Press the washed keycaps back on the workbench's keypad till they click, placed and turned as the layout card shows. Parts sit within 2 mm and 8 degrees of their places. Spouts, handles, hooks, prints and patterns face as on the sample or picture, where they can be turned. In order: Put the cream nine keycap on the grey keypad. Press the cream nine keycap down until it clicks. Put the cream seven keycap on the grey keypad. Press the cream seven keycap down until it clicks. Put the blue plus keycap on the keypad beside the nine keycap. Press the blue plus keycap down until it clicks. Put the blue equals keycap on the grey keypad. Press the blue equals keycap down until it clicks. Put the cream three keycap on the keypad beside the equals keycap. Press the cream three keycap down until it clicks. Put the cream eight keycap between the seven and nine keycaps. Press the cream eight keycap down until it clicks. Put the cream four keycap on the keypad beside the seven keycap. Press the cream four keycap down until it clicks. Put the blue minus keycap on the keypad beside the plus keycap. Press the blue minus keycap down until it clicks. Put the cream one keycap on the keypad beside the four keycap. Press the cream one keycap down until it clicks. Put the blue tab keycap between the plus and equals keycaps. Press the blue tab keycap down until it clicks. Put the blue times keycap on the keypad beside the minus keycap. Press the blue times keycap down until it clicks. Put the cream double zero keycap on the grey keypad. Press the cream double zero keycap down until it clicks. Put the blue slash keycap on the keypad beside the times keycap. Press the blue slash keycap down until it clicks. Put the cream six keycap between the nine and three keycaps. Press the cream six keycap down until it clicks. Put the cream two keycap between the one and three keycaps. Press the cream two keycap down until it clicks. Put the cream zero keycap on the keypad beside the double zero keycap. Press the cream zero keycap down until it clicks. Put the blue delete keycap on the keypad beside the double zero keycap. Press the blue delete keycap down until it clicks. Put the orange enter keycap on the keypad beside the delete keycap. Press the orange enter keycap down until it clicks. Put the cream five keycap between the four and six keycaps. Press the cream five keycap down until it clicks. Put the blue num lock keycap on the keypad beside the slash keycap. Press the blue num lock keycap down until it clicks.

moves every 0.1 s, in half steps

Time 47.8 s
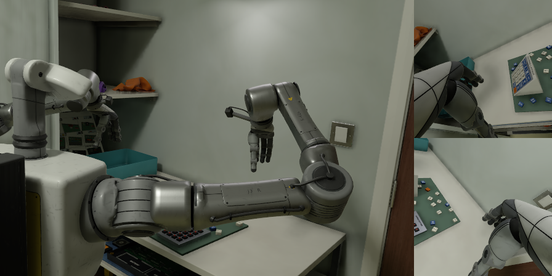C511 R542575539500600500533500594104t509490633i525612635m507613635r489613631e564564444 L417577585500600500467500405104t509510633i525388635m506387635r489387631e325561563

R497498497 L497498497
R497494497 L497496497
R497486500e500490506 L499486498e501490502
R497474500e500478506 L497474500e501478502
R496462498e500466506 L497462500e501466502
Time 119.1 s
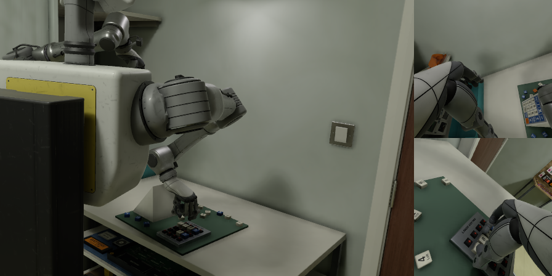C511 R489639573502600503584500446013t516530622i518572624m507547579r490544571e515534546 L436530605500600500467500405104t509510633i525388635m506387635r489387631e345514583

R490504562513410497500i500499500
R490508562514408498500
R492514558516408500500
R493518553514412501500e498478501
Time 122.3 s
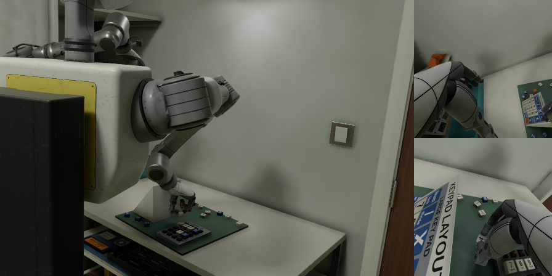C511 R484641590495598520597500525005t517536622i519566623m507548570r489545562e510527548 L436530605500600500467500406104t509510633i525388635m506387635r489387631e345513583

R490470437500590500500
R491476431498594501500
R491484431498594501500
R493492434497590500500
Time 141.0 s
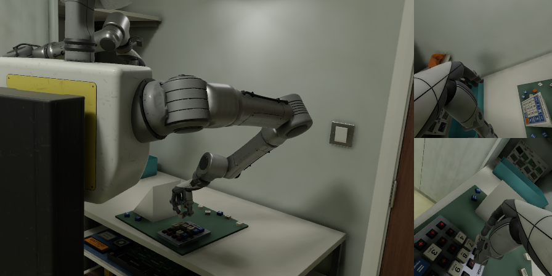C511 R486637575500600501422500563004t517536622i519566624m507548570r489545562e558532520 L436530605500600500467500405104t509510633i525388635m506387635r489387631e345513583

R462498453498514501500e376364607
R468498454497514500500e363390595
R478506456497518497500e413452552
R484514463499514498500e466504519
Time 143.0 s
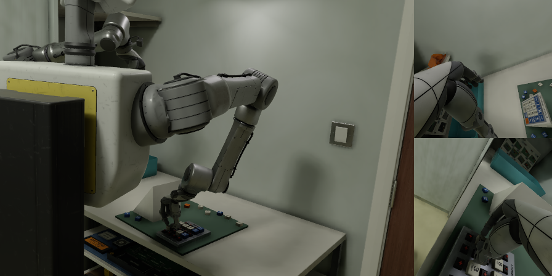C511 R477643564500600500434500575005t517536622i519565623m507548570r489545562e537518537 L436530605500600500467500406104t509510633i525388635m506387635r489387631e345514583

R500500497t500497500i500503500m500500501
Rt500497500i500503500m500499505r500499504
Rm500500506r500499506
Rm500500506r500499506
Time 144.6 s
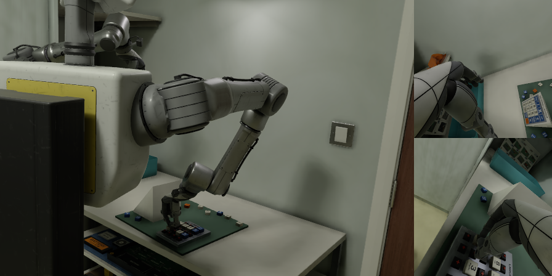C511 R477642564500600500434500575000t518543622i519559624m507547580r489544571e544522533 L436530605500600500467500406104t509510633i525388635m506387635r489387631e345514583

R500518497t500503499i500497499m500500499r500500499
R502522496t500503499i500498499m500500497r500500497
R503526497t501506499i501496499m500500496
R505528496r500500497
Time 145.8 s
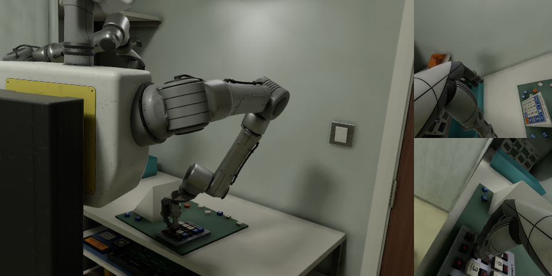C511 R477644565500600500434500575000t518543621i520559622m507547573r489544566e545524532 L436531605500600500467500406104t509510633i525388635m506387635r489387631e345515583

R516474513t498487501r500500506
R527476525m500500502
R538478541i499502500m500500504
R549478566
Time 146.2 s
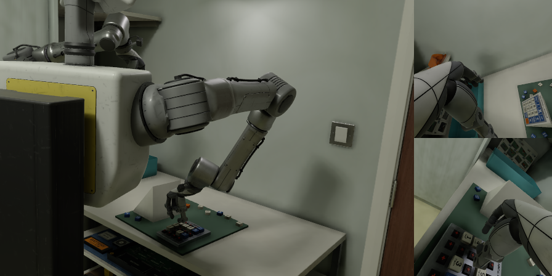C511 R483639570500600500434500575013t516530622i518571623m507547578r489544571e549521529 L436530605500600500467500405104t509510633i525388635m506387635r489387631e345514583

R553478586
R548480599500504500500
R539484604500510500500
R523488607500532500500
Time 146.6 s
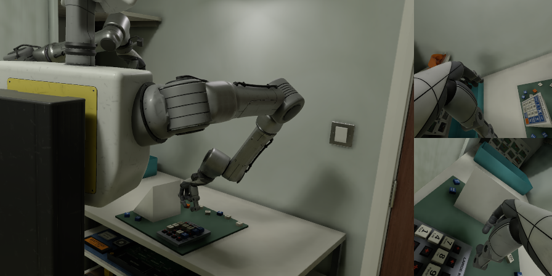C511 R492636586500600499435501576013t516530622i518572623m507547580r489544572e553525526 L436530605500600500467500405104t509510633i525388635m506387635r489387631e345514583

R510490610500552500500
R493492612502566499500
R479498608503572497500
R470504597505568496500
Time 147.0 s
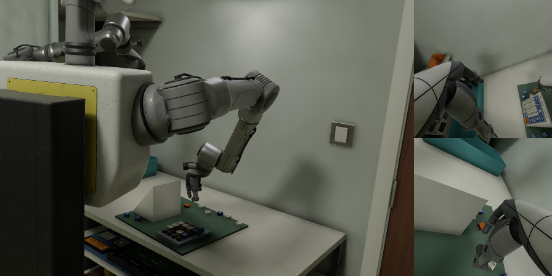C511 R494635609499600498466502594013t516530622i518572623m507547580r489544572e534520539 L436530605500600500467500405104t509510633i525388635m506387635r489387631e345514583

R467506587505564496500e355498559
R460512582505562496500e366526544
R456522578503566495500e361550535
R453534565502564496500e369574523
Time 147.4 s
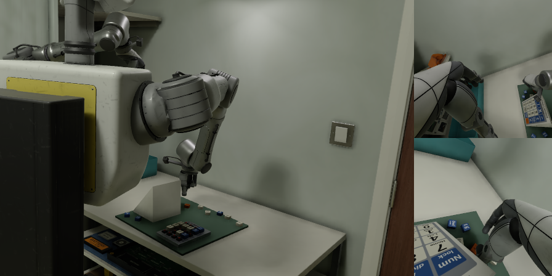C511 R485637630498600499516501599013t516530622i518572623m507547580r489544572e507522549 L436530605500600500467500405104t509510633i525388635m506387635r489387631e345514583

R455542546502556496500e397590507
R468542527502542496500e432596498
R484538509502528496500e459582493
R497524500502516496500e478556493
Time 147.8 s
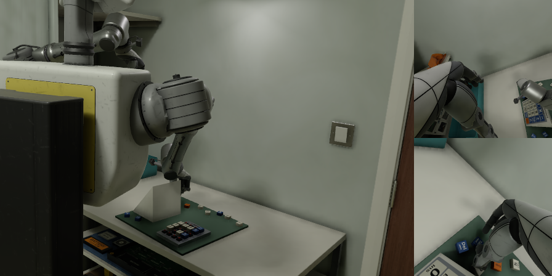C511 R478646638498600499546501589013t516530622i518572623m507547580r489544572e492538550 L436530605500600500467500405104t509510633i525388635m506387635r489387631e345514583

R500512494
hold
hold
hold
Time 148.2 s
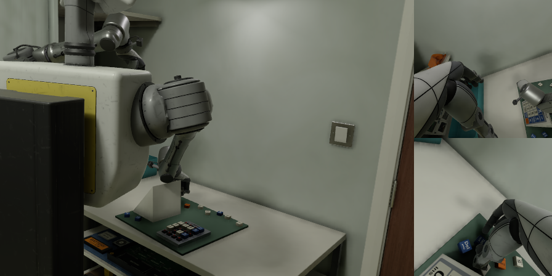C511 R478647638500600500548500588013t516530622i518572623m507547580r489544572e491540549 L436530605500600500467500406104t509510633i525388635m506387635r489387631e345514583

hold
hold
R506496492
hold
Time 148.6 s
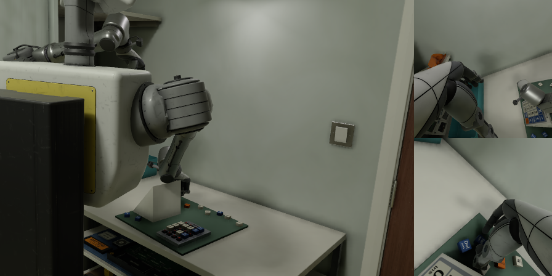C511 R478647638500600500548500588013t516530622i518572623m507547580r489544572e491540550 L436530605500600500467500405104t509510633i525388635m506387635r489387631e345514583

hold
R502498496
hold
Rt500501500i500499500
R502502496t500502500
R502506496500498500500t501505499i501496499m500500498r500500498
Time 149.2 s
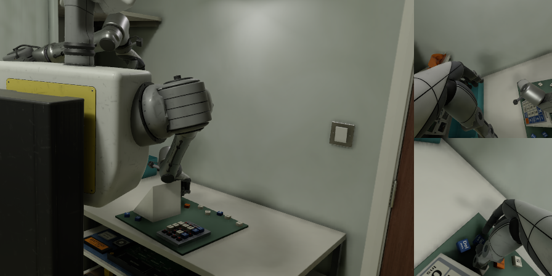C511 R479647638500600500548500588013t516530622i518571623m507547580r489544572e492540549 L436530605500600500467500406104t509510633i525388635m506387635r489387631e345514583

R502506496t500502500i500498500m499500500r500499500e508526493
Rt501504500i501496500e505520496
Rt501504501i500496501m500500501r500500501
Rt501505500
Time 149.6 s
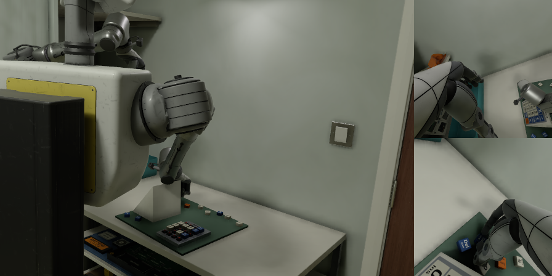C511 R479649638500600500547500588006t517535622i519568624m506547580r489543571e493542549 L436530605500600500467500406104t509510633i525388635m506387635r489387631e345514583

Rt500501500i500499500
Rt500503498i500497498m500500499r500500499
Rt500505498i501495497m500500496r500500497
Rt500505498
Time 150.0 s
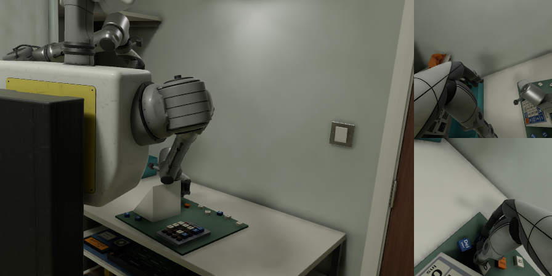C511 R479649638500600500547500588005t517536622i518567623m507547578r489543570e493542549 L436530605500600500467500406104t509510633i525388635m506387635r489387631e345514583

Rt501506498m500500496r500500497
Rt500506498m500500497r500500497
Rt500506498m500500497r500500497
Rt500505498m500500497r500500497
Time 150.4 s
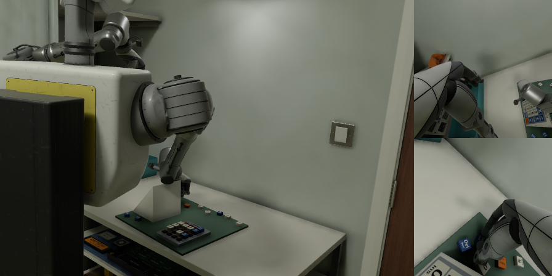C511 R479649638500600500547500588004t517536622i519566623m507547574r489543567e493542549 L436530605500600500467500406104t509510633i525388635m506387635r489387631e345514583

R505490493
R508478491t500505498m500501497r500501497e517488501
R520464483e545474500
R535454470e574462497
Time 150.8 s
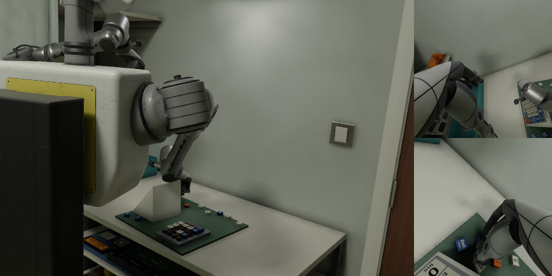C511 R480645637500600500547500588005t517536622i519566623m507548570r489544563e497538549 L436530605500600500467500406104t509510633i525388635m506387635r489387631e345514583

R553452451t500505499r500501499e606462488
R567456434500496500500e631472474
R571464420498480501500e640474461
R569470411498460501500e636462449
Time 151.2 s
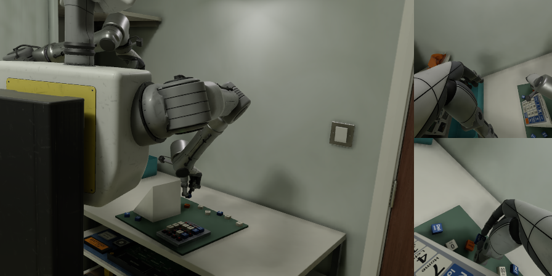C511 R492637625501600500543499590004t517536622i519566623m507548570r489545562e522530544 L436530605500600500467500406104t509510633i525388635m506387635r489387631e345514583

R561476405498442501500e628462440
R551484397498430501500e621470432
R540486394498422501500
R534492389497420503500
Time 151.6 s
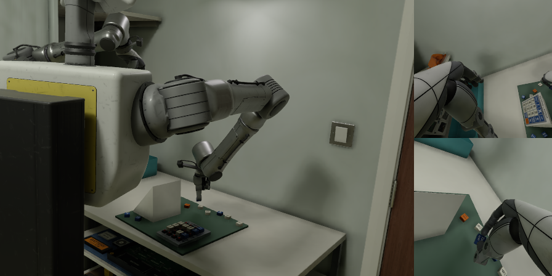C511 R502632606501600501498499600004t517536622i519566623m507548570r489545562e547523531 L436530605500600500467500406104t509510633i525388635m506387635r489387631e345514582

R524498387497422503500
R513498386497422503500
R501502385498428501500
R490506384498438501500
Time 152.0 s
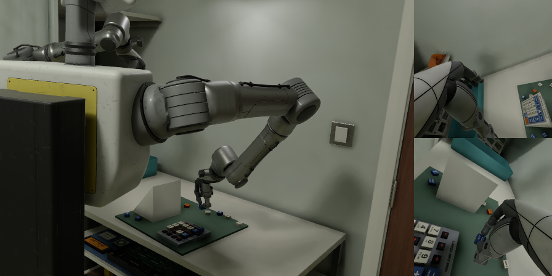C511 R504632583501600501448499585004t517536622i519566623m507548570r489545562e563524515 L436530605500600500467500406104t509510633i525388635m506387635r489387631e345514582

R480512385497458500500
R471516390
R469520406
R469524424498498501500e508526488
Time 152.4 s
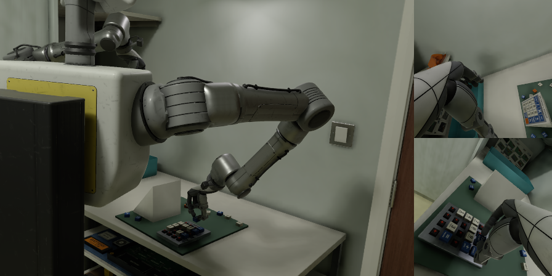C511 R499635562501600501433500575004t517536622i519566623m507548570r489545562e569527506 L436530605500600500467500406104t509510633i525388635m506387635r489387631e345514583

R475526450e502530496
R484524472e497526503
R491516487498500501500e497518503
Rt500505498i501496499e497510503
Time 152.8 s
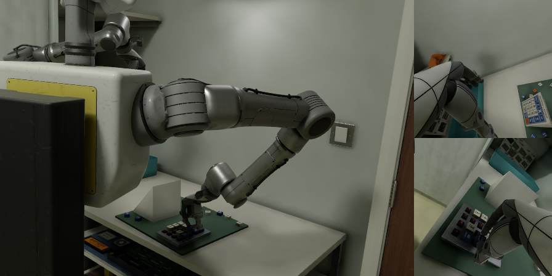C511 R495640555500600500433500574004t517536622i519566623m507548570r489545562e569531506 L436530605500600500467500406104t509510633i525388635m506387635r489387631e345514583

hold
hold
hold
hold
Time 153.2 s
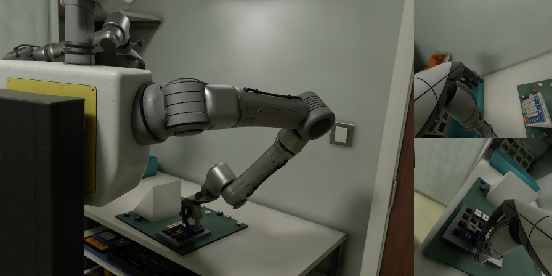C511 R495640555500600500433500574004t517537622i519567624m507548570r489545562e570532505 L436530605500600500467500406104t509510633i525388635m506387635r489387631e345514583

hold
R497500503
hold
hold
hold
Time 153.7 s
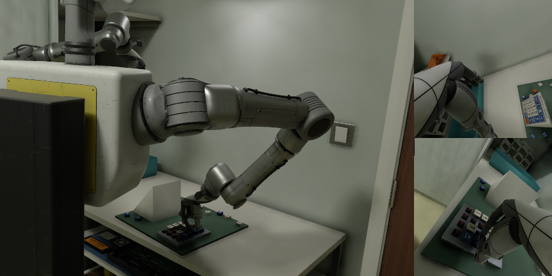C511 R495640556500600500433500574004t517537622i519567624m507548570r489545562e569532506 L436530605500600500467500406104t509510633i525388635m506387635r489387631e345514583

R500502497500502500500
R502508496
R502512496500502500500
R500512497
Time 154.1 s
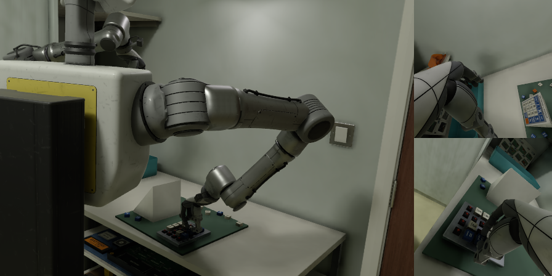C511 R495642555500600500434500575004t517537622i519567624m507548570r489545562e569533505 L436530605500600500467500406104t509510633i525388635m506387635r489387631e345514583

R499510498
R499506498t500504499i500496499
R499502498t500501500i500499500
Rt500499500i500501500
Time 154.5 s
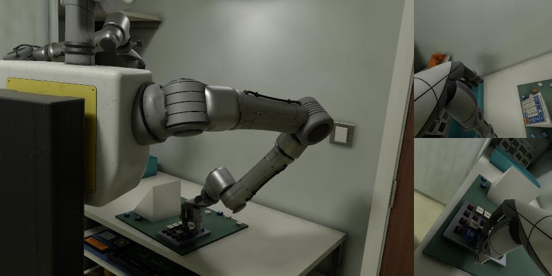C511 R495643556500600500434500575004t517537622i519567624m507548570r489545562e569535505 L436530605500600500467500406104t509510633i525388635m506387635r489387631e345514583

hold
Rt500498500i500502500
Rt499496500i499503500m500499504r500499503
Ri499502500m500500506r500499506
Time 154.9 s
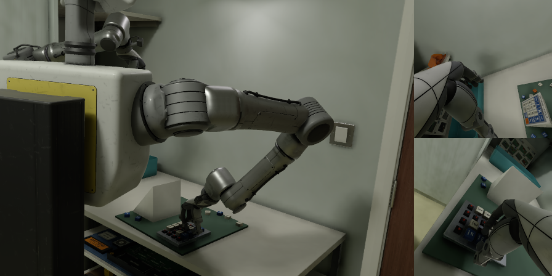C511 R495643556500600500434500575008t517534622i518569624m507547572r489545564e569535505 L436530605500600500467500406104t509510633i525388635m506387635r489387631e345514583

Rm500499507r500499506
Rm500500506r500499505
Rr500499504
R499496498
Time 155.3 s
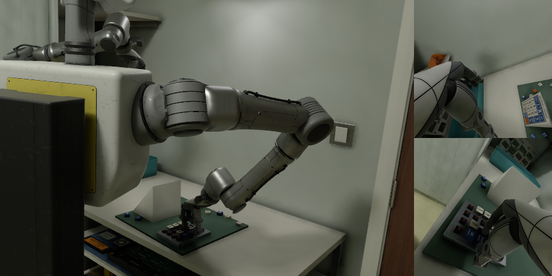C511 R495643555500600500434500575010t517532622i518570624m507547579r489543571e569535505 L436530605500600500467500406104t509510633i525388635m506387635r489387631e345514583

R499492498m500500501
R499488498t500502500i500498500m500500501
R500490500t501505500i501495500
R501494502
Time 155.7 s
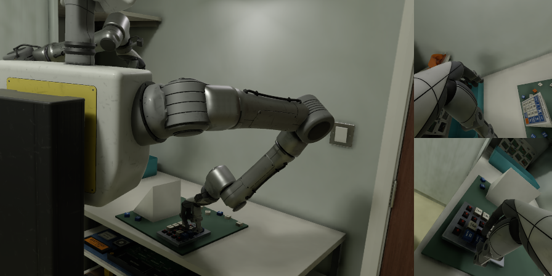C511 R495642556500600500434500575005t517535622i518567624m507547580r489543571e569534505 L436530605500600500467500406104t509510633i525388635m506387635r489387631e345514583

Rt501505500i501495500
R500500500t501505500i500495500
Rt501505500i500495500
R499504498t501505500i501495500
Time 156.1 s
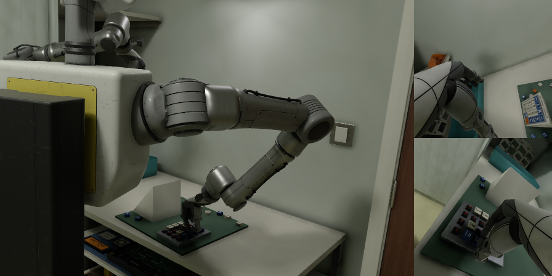C511 R496642556500600500434500575000t518541622i519561624m507547580r489543571e569534505 L436530605500600500467500406104t509510633i525388635m506387635r489387631e345514583

R499508498t501505500i501495500
R497514497t501504500i501495499
R499518498t500503499i500497498r500500499
R502524496t500503499i500497499m500500497r500500497
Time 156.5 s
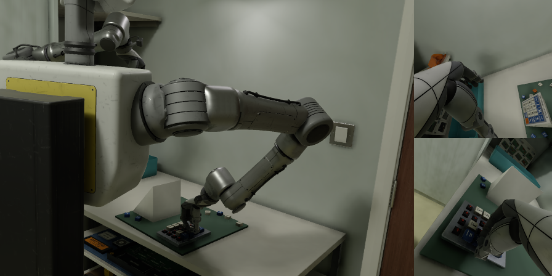C511 R495643556500600500434500575000t519544622i520557623m507547580r489543571e569536505 L436530605500600500467500405104t509510633i525388635m506387635r489387631e345514583

R502526496t500505499i500496499
R502526496m500500496r500500497
Rm500500497r500500497
Rt500505500m500500497r500500497
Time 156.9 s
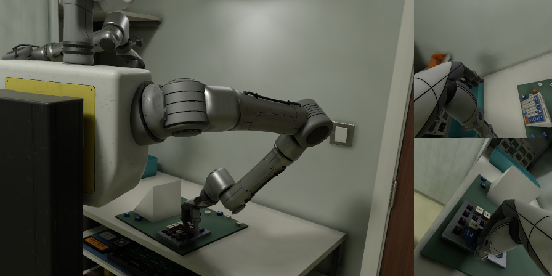C511 R495644556500600500434499575000t519544621i520556621m507547575r489543567e569537505 L436530604500600500467500406104t509510633i525388635m506387635r489387631e345514583

Rt500505500m500500497r500500497
hold
R503522495t500505500m500500498r500501498
R503506495t500500501i500501501m499500500r500500501
R505488496t498492501i498509502m499500502r500500505
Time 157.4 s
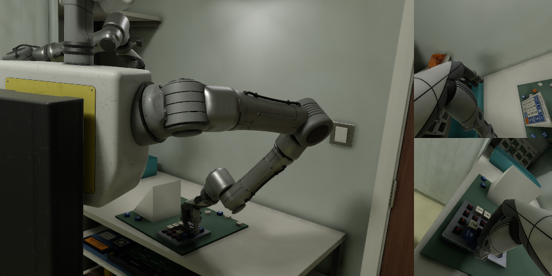C511 R495644556500600500434500575000t519544621i520557622m507547572r489544564e569536506 L436530605500600500467500406104t509510633i525388635m506387635r489387631e345514583

R507480505500504500500t498486501i498515502r500499506
R509474516502510499500t498487501m500498505r500500506
R515478532502524499500
R522484550500536500500m500499504
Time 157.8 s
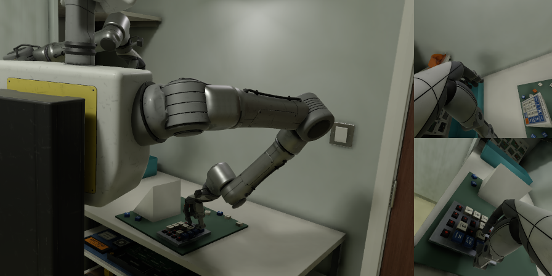C511 R498640561500600500443500582012t516530622i518571624m507545578r490543571e569532506 L436530605500600500467500405104t509510633i525388635m506387635r489387631e345514583

R533490572500548500500m500502503e483496526
R540494589500558500500e478496532
R547498600502564499500e468500543
R546502603502566499500
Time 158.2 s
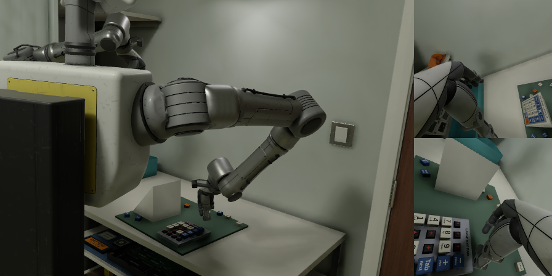C511 R505639577499600499474501597014t516530622i518572624m507547580r490543572e565531511 L436530605500600500467500405104t509510633i525388635m506387635r489387631e345514583

R548506601502568499500
R547508600503568497500
R545512598502566496500e442522558
R544516594500564497500e436520558
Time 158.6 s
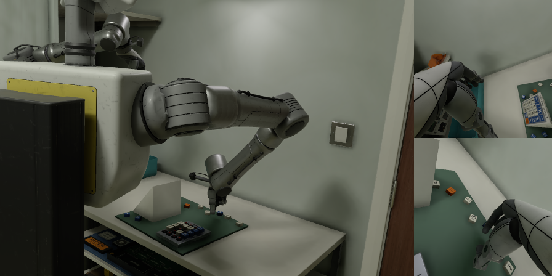C511 R515642597499600499521501598014t516530622i518572624m507547580r490543572e557535521 L436530605500600500467500405104t509510633i525388635m506387635r489387631e345514583

R537516582502556499500e438524551
R529518565503546497500
R518520542502532496500
R512518524503520497500
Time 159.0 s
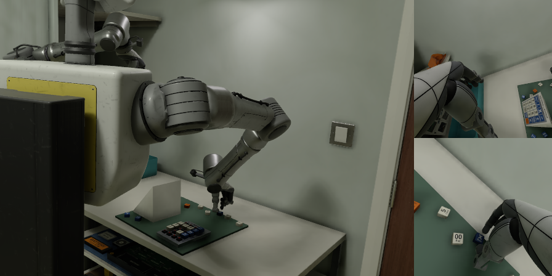C511 R522646612499600499553501585014t516530622i518572624m507547580r490543572e547540529 L436530605500600500467500406104t509510633i525388635m506387635r489387631e345514583

R506510510502510499500
hold
hold
hold
R500504497t500502500i500498500
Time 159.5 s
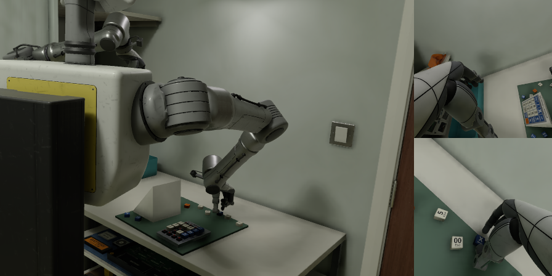C511 R523647613500600500555500583014t516530622i518572624m507547580r490543572e545542530 L436530605500600500467500406104t509510633i525388635m506387635r489387631e345514583

R502510499t500503499i500498499r500500499
Rt501505498i501495498m500500497r500500497
Rt500503500i500497500m500499500r499500500
Rt500503501i500496501m500500501r500500501
